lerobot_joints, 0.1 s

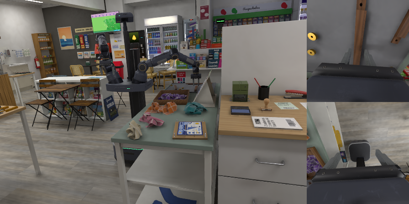R joints -46 35 -18 83 -7 74 33, 445 4 306, 0 0 -100, 0 -100 0, 110. L joints 101 52 -38 59 45 64 45, -202 704 52, 0 0 -100, -7 100 0, 40. Torso joints 558. Base. Camera 2127 1012 576, -90 -32 -28, -31 95 -8
{"right_j1.pos": -46.4, "right_j2.pos": 35.4, "right_j3.pos": -17.8, "right_j4.pos": 82.7, "right_j5.pos": -7.2, "right_j6.pos": 73.8, "right_j7.pos": 33.4, "right_grip.pos": 100, "left_j1.pos": 101.3, "left_j2.pos": 52.0, "left_j3.pos": -37.8, "left_j4.pos": 58.7, "left_j5.pos": 45.0, "left_j6.pos": 63.8, "left_j7.pos": 45.1, "left_grip.pos": 36, "t1.pos": 558.1, "forward.pos": 0.0, "left.pos": 0.0, "turn_left.pos": 0.0}

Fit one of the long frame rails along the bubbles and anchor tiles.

{"right_j1.pos": -46.4, "right_j2.pos": 35.4, "right_j3.pos": -17.8, "right_j4.pos": 82.7, "right_j5.pos": -7.2, "right_j6.pos": 73.8, "right_j7.pos": 33.4, "right_grip.pos": 100, "left_j1.pos": 102.6, "left_j2.pos": 54.0, "left_j3.pos": -37.1, "left_j4.pos": 57.3, "left_j5.pos": 45.7, "left_j6.pos": 63.1, "left_j7.pos": 44.4, "left_grip.pos": 36, "t1.pos": 558.1, "forward.pos": 0.1, "left.pos": 0.0, "turn_left.pos": 0.0}
